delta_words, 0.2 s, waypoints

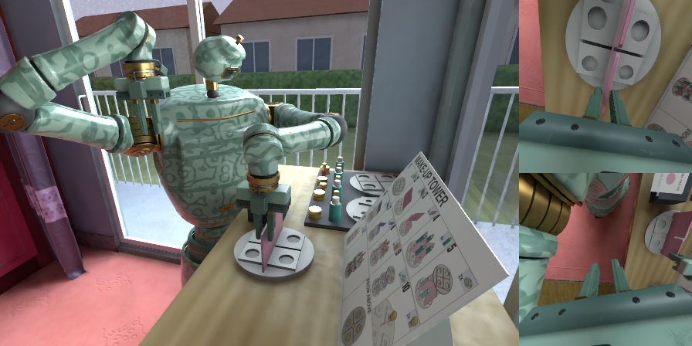R -273 139 669, 0 100 0, 100 0 -2, 23. L -1 362 534, 0 100 0, 95 0 -30, 17. Base. Camera 469, -1 37 93, 100 4 0

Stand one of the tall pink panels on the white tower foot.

R right 0 L left 1 away 1 tipaway 0 B500500500
